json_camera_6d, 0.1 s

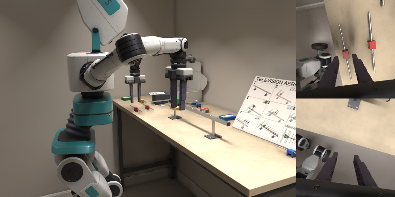R 128 33 1143, 1 98 21, 53 17 -83, 46. L -83 14 1756, 1 98 21, 92 -9 37, 38. Base. Camera 452, -1 -98 -21
{"right": {"position": [0.128, 0.033, 1.143], "rotation": [0.849, -0.120, 0.515, 0.528, 0.174, -0.831], "gripper": 0.046}, "left": {"position": [-0.083, 0.014, 1.756], "rotation": [-0.383, -0.188, 0.905, 0.924, -0.092, 0.372], "gripper": 0.038}, "base": [0.000, 0.000, 0.000]}

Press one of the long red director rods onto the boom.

{"right": {"position": [0.128, 0.033, 1.143], "rotation": [0.849, -0.120, 0.515, 0.528, 0.174, -0.831], "gripper": 0.046}, "left": {"position": [-0.082, 0.017, 1.756], "rotation": [-0.392, -0.187, 0.901, 0.920, -0.094, 0.381], "gripper": 0.038}, "base": [0.000, 0.000, 0.000]}
